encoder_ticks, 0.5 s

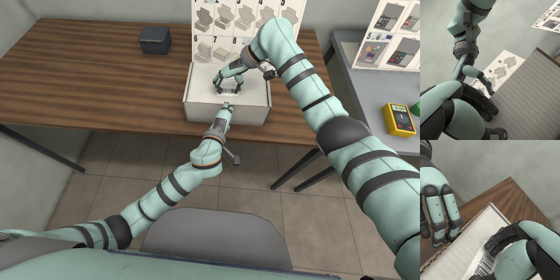R joints 64 14 -25 63 100 -103 -21, 559 -5 120, -2 1 -100, -1 100 1, 40, tips 13 13 104, 18 66 105, 4 65 105. L joints 14 6 -42 108 -36 -53 69, 482 -11 83, 69 -13 -71, -69 13 -71, 20, tips 12 -23 105, 18 -56 105, 3 -56 105. Torso joints 242. Base. Head 6 54. Camera 127 7 568, 47 6 -88, 10 -100 -1
2771,2212,1768,2760,3190,873,1808,40,13,13,104,18,66,105,4,65,105,2206,2114,1565,3273,1641,1443,2833,20,12,-23,105,18,-56,105,3,-56,105,242,0,0,2048,2112,2666

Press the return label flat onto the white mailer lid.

2746,2222,1758,2815,3194,865,1841,41,13,13,104,18,66,105,4,66,105,2208,2113,1568,3270,1645,1443,2832,21,13,-23,105,18,-56,105,3,-59,106,241,0,0,2048,2113,2666
